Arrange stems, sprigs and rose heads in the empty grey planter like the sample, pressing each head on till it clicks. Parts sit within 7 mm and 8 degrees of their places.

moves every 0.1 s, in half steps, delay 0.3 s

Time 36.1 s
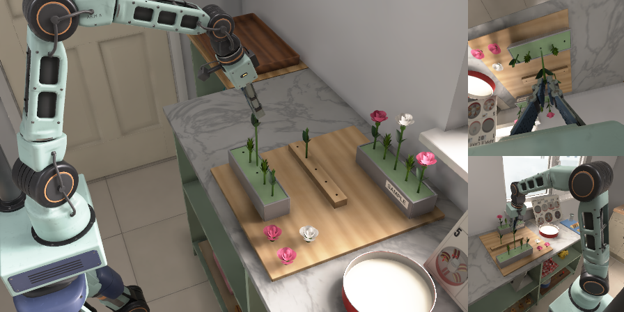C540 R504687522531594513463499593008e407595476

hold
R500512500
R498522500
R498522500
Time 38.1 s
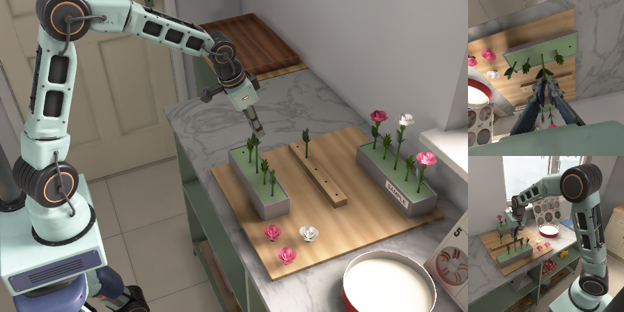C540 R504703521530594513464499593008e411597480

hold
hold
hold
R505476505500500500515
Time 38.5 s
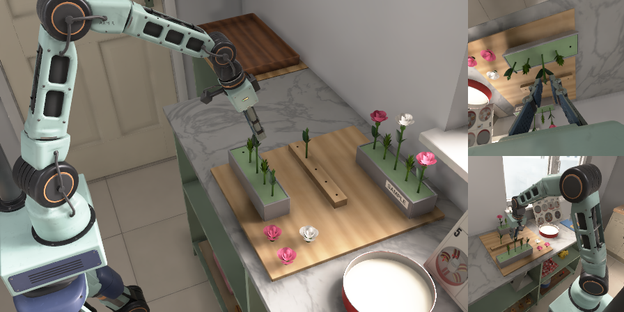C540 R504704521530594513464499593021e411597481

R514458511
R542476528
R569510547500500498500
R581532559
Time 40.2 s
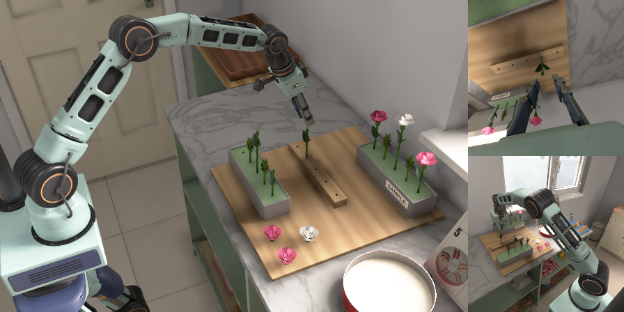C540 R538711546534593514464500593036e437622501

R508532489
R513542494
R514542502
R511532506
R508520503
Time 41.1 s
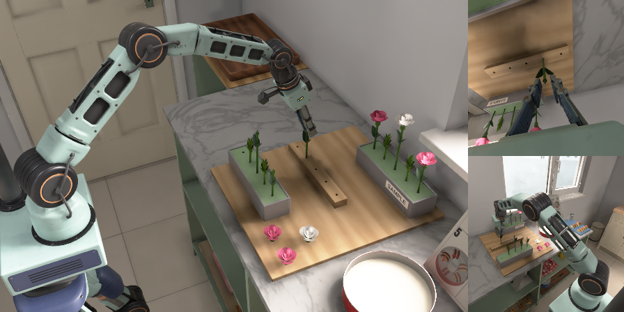C540 R542721545534593514464500593024e442627502

hold
hold
hold
hold
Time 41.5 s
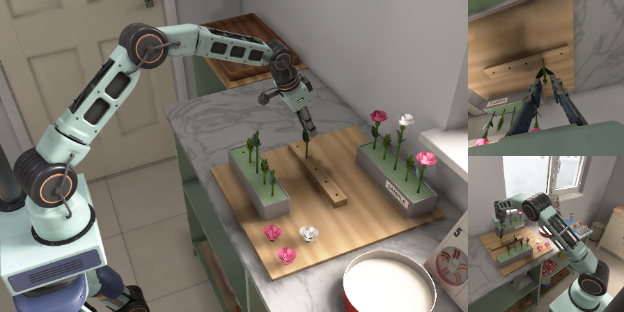C540 R542722545534593514464500593024e442627502

hold
R500498500500500500497
hold
hold
hold
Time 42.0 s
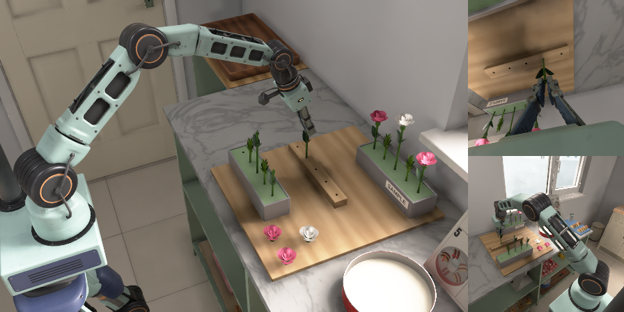C540 R542722545534593514464500593008e442627502

hold
hold
R500476500
R496452499
R474438497
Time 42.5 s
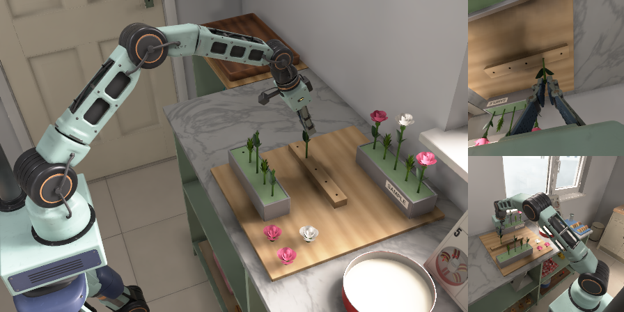C540 R542721545534593514464500593008e442627502

R448438497498500502500
R423450501
R408468502498500502500
R402478501498500502500
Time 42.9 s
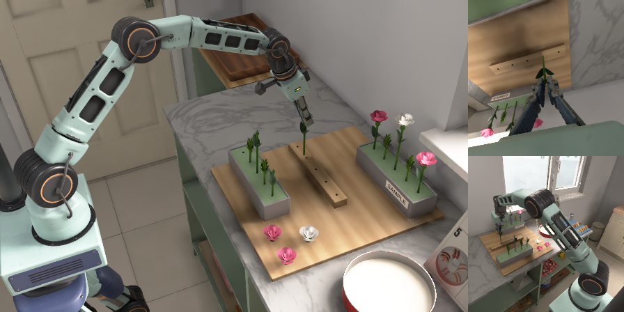C540 R538711545534593514464500593008e439622501

R404482501497500504500
R402484501497500504500
R404486501495500503500
R413490501
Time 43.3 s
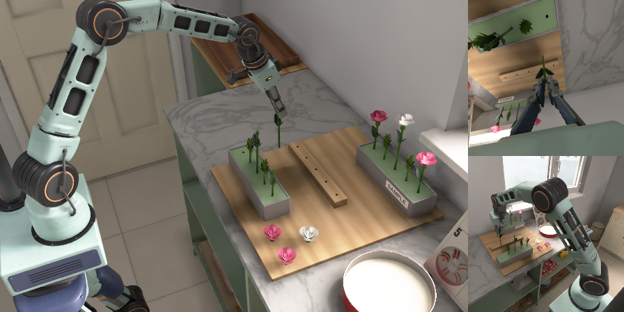C540 R518704545534593513464500593008e424610498

R431494502
R459496501
R484498501
hold
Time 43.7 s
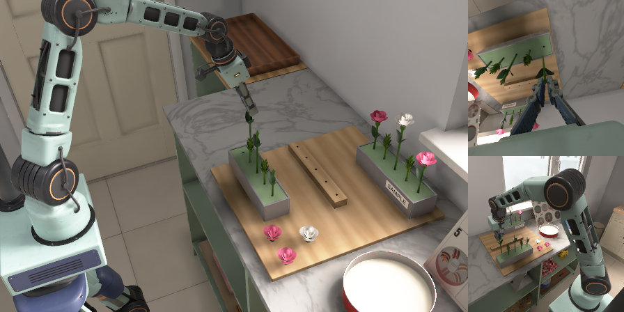C540 R498701545532594511463502593008e410601493

hold
R500500500500500502500
hold
hold
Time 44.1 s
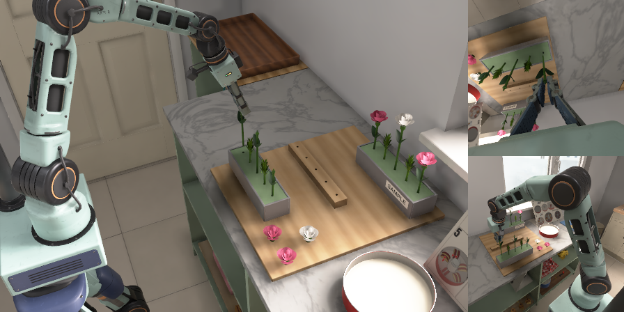C540 R495701546532594511464502593008e407599491

R498512500
R494522501
R496524501
R498518500
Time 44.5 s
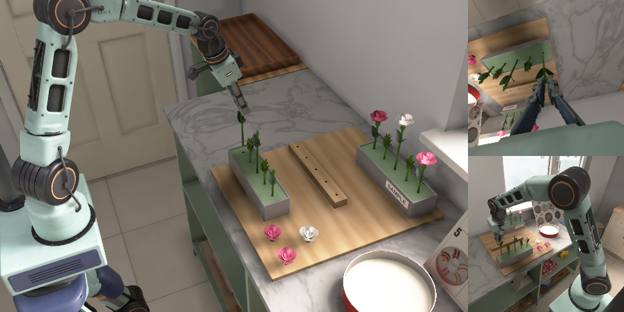C540 R495701546531594511464502593008e407599491

R500520500
R500522500
R500526500
R498534498
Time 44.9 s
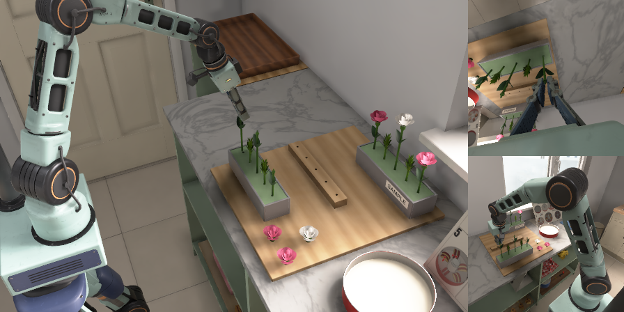C540 R494706546531594511464502593008e408600492

R496536497
R496532497498500502504
hold
hold
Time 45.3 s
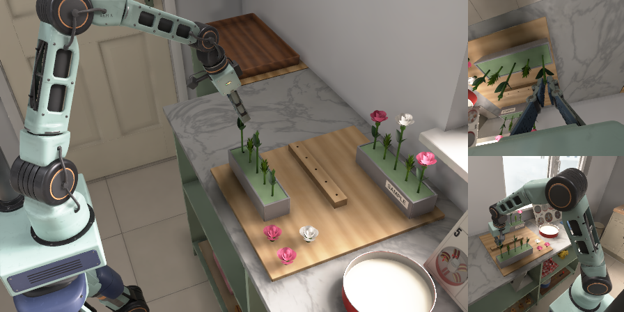C540 R494708546532594512463501593009e408601493

hold
hold
R498500498
R498482500
R502460500
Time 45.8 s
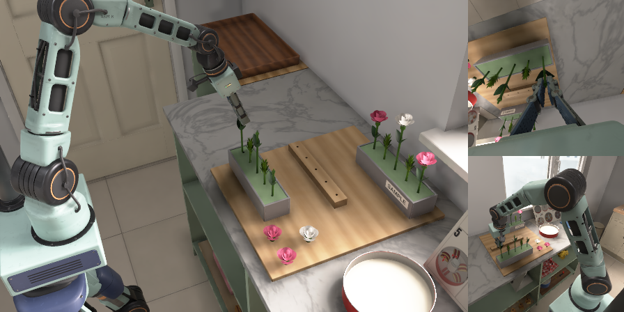C540 R494709546533594511463501593008e408601494

R500452498
R500468500
R502488502
R502498502
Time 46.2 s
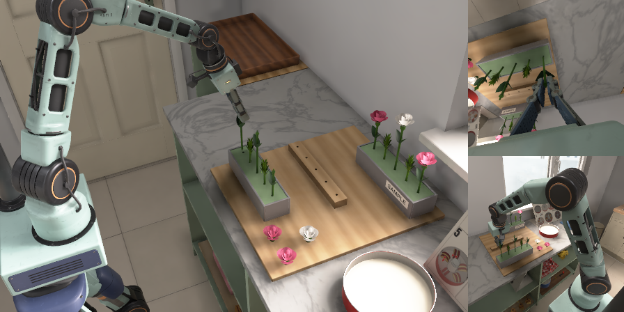C540 R494705546532594511463502593008e407600492

hold
hold
hold
hold
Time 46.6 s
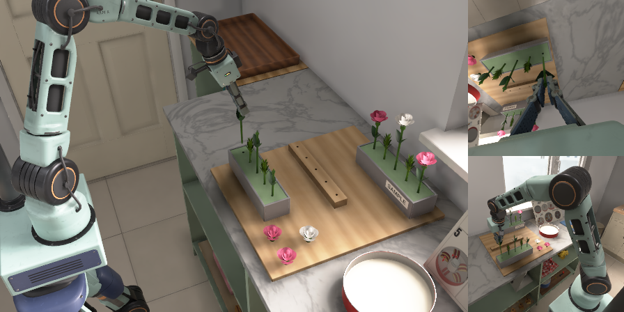C540 R494701546532594511463502593008e406599491

R502522500
R504542501e506512521
R504540501
R500524500500500500500
R498518498
R500522500
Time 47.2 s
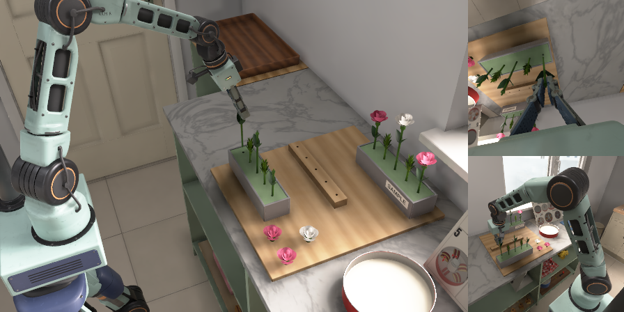C540 R494705546532594511463502593008e407600493

R500526500
R500524500
R500514500
hold
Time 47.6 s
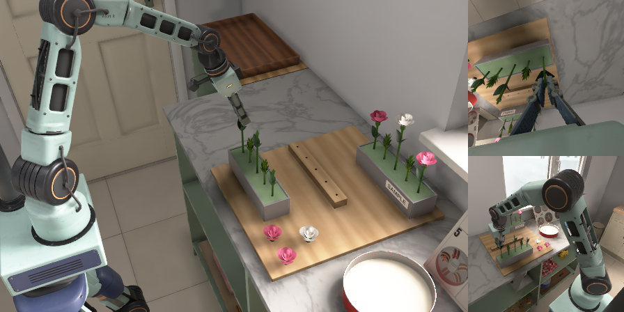C540 R494710546532594511463502593008e408602495

hold
R500500500
R500502500
R500514500
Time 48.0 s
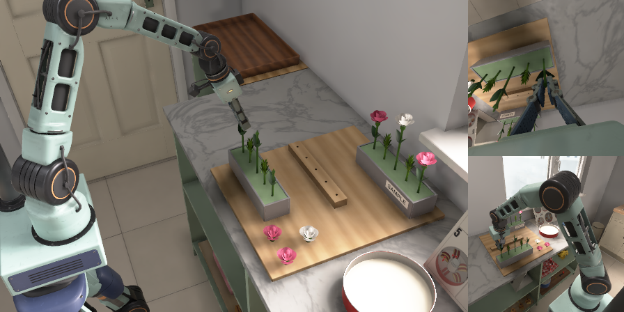C540 R494714546532594510464502593008e409603496

R500526500
R500528500
R500524500
R500514500
R500506500500500500513
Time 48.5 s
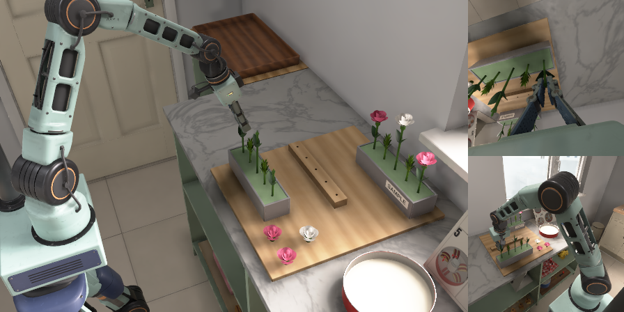C540 R494716546532594510464502593008e410603497

hold
hold
hold
hold
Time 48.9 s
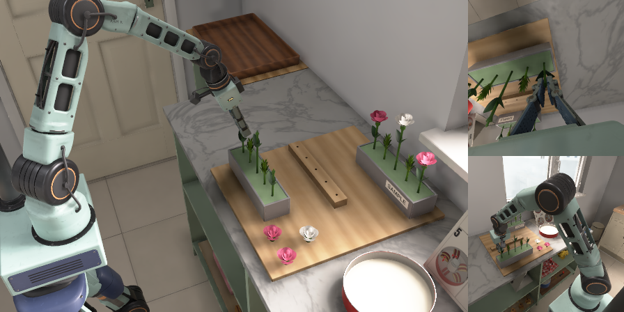C540 R494720546532594510464502593008e411604499

hold
R499478496
R492456486500500500540
R477462457500500500540
R466486429500500502540
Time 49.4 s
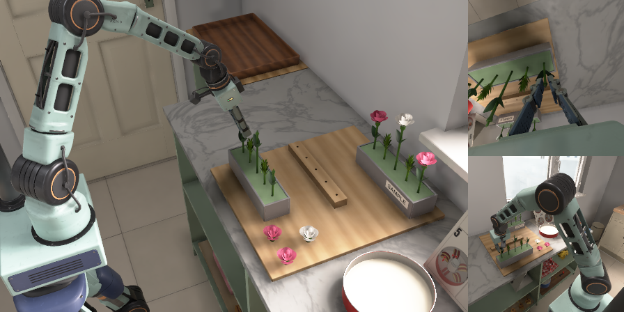C540 R494720546532594510464502593019e411604499

R475508410
R493524401500502502500
R507534404
R514538407500502500500
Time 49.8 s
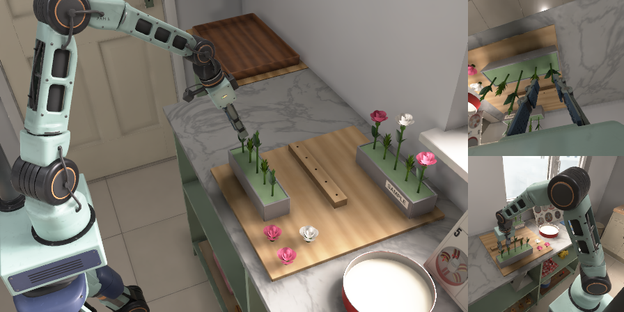C540 R490713537532594511463502593045e406599490

R520540410500502500500
R520540410500502502500
R520542410
R518542412
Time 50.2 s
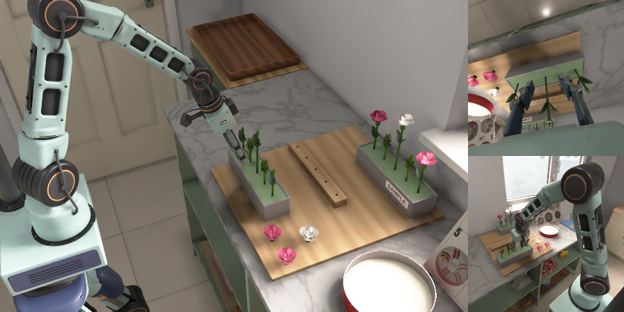C540 R490720516531594511464501593062e408596481

R516542409500502500500
R514542409
R514542407
R514540411
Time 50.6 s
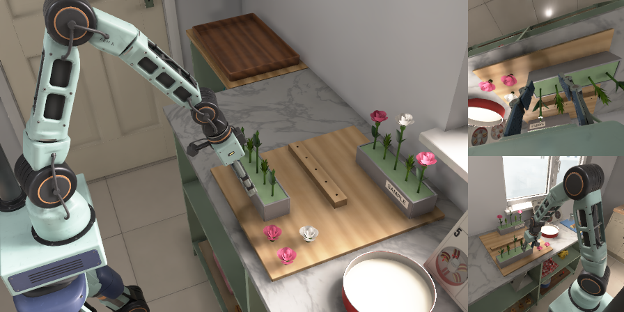C540 R495729496531595511465501594062e416597475

R510536421502502500500
R508530434
R505516462
R502506486
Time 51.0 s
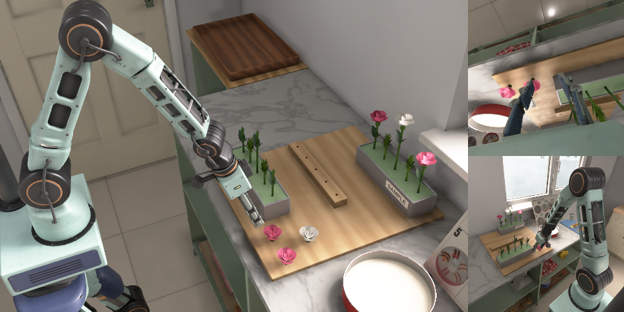C540 R497737478531595510466501594062e426600463

hold
hold
hold
hold
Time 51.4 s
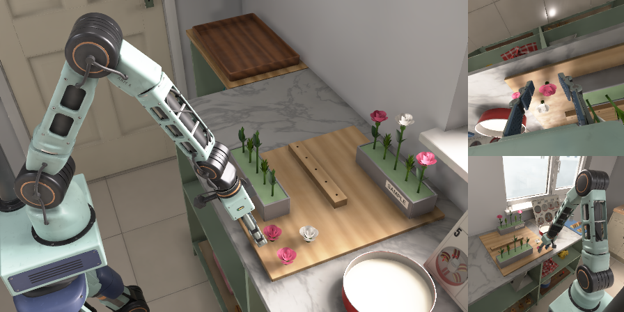C540 R499743467531595511467500594062e431602455

hold
R518506503
R535512508
R543520512
R542524514
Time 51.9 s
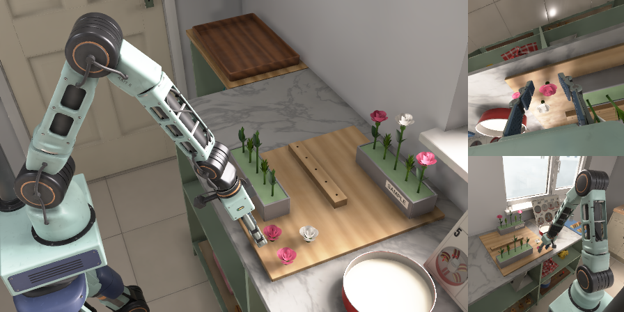C540 R499743467531595511467500594062e431602455

R536528513
R527526511
R513514504
hold
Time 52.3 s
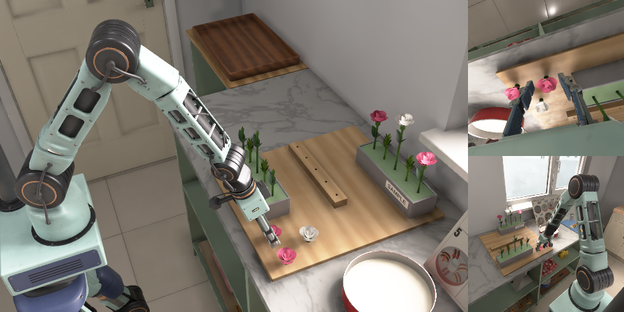C540 R508747469530595511467500594062e438607457

R500498500500500500500
R500500500500500500476
hold
hold
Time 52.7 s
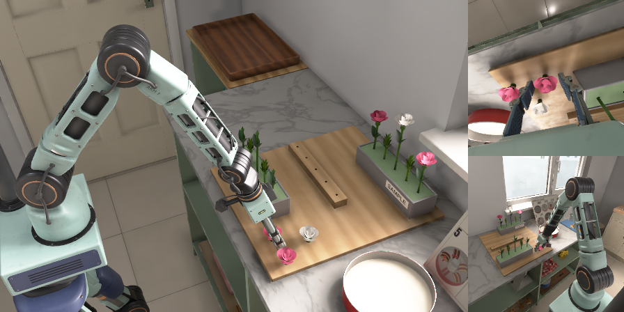C540 R511750470530595511467500594062e442610458

hold
hold
hold
hold
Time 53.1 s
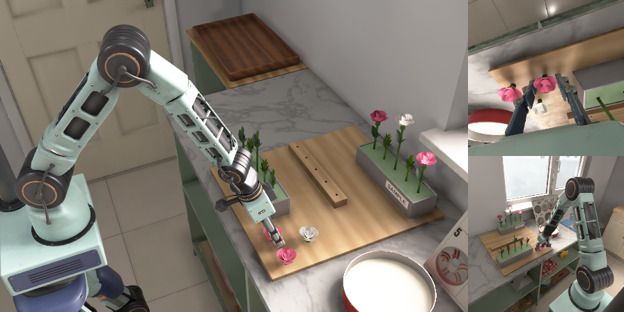C540 R511750470530595511467500594048e442610458

hold
hold
R500474500
R497446506
R483426525
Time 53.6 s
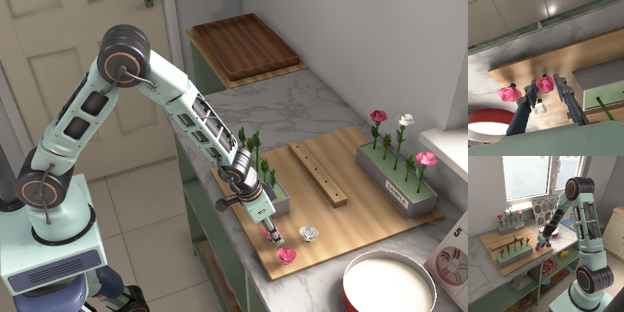C540 R511750470530595511467500594040e442610458

R471424550
R466428565
R465436573
R463442581
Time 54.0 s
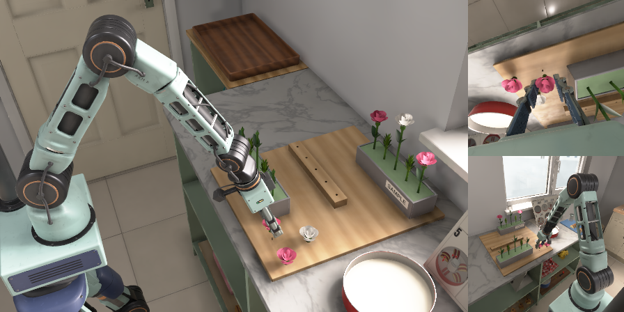C540 R509740472531595511467500594040e434604461

R463446585
R464450587e445486533
R466454589e452490528
R469458594e462494520
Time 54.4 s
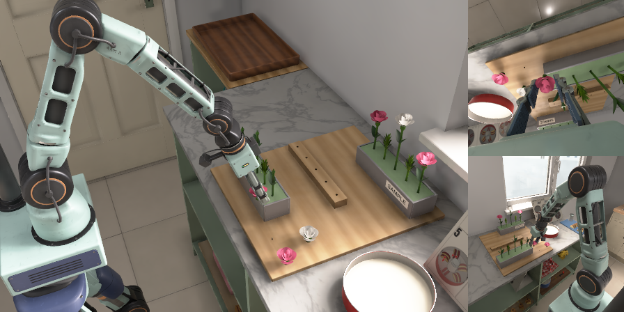C540 R502725488531594511467500594040e419597470

R472460592
R477464597
R487466599500500500500
R496472601
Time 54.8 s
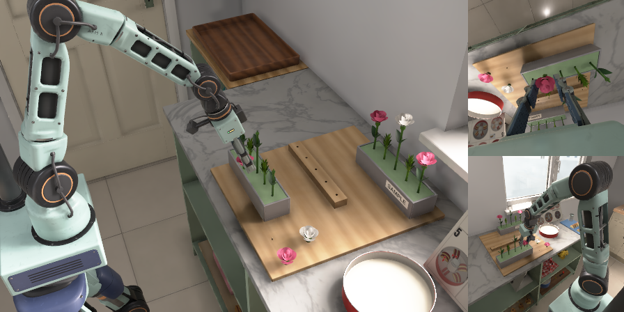C540 R495716505531595511467500594040e408594475

R505476600
R515482590
R519488574
R512494545
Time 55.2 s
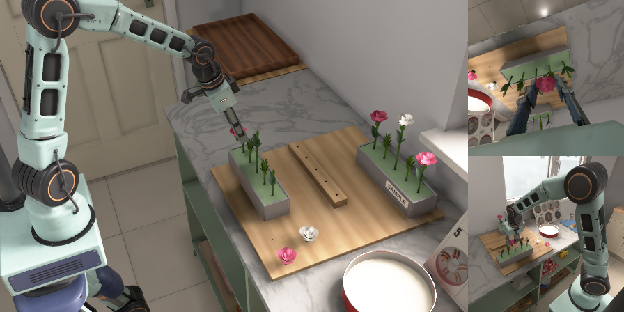C540 R491707530531595511467500594040e406596482

R505496517500500500497
R502498502
hold
hold
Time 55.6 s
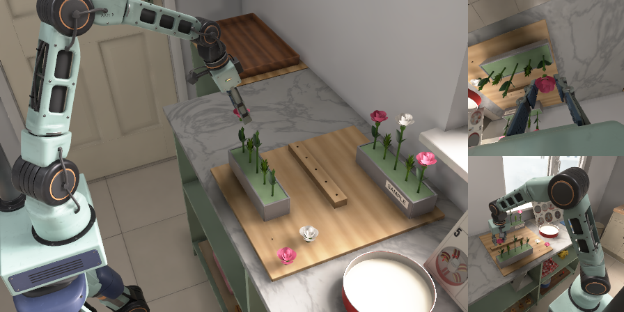C540 R494704545530595510467500594041e409600491

hold
hold
hold
hold
